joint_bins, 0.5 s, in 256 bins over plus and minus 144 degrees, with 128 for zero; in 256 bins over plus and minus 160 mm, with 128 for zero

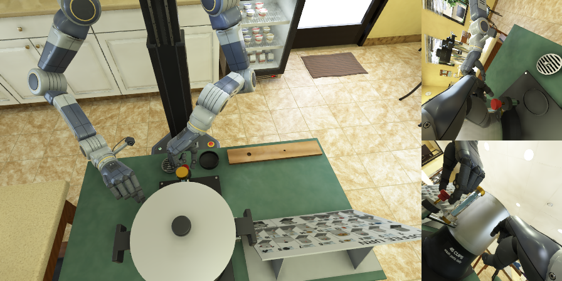R joints 63 43 -108 80 27 19 5, 570 -81 186, 68 41 -61, 40 50 77, 27, tips 15 18 124, 15 76 125, 6 43 74, -10 40 66, -22 39 60. L joints 39 24 -61 103 -140 72 117, 481 52 198, 46 5 -89, -10 99 0, 23, tips 15 -21 124, 16 -73 126, 6 -43 74, -10 -41 63, -22 -40 57. Torso joints 649. Base. Camera 830 113 807, -59 4 -81, 10 100 -2

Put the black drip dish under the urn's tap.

128 128 128 128 128 128 128 70 128 128 128 128 128 128 128 128 128 128 128 128 128 128 128 127 129 129 129 128 130 131 95 128 138 128 127 119 127 128 128 128 128 128 129 128 128 129 128 128 128 128
